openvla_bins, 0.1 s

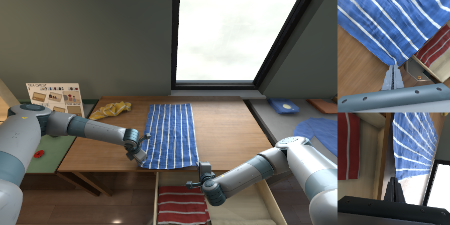R 172 307 742, 0 1 100, 0 -100 1, 2. L -171 298 747, 0 71 71, 76 46 -46, 3. Base. Head 0 45. Camera 1579, 0 -70 -71

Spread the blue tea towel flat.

128 128 128 128 128 128 0 128 128 128 128 128 128 10 128 128 128 128 128
